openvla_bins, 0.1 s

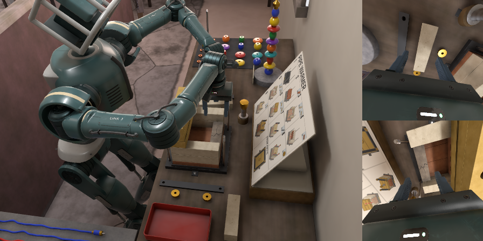R 123 -29 1156, 9 73 68, -98 -7 20, 60. L 152 -118 1426, 10 73 67, -6 68 -73, 69. Base. Camera 955, -9 -73 -68

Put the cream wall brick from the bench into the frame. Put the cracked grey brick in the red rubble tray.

129 133 135 128 128 128 140 128 128 128 128 128 128 161 128 128 128
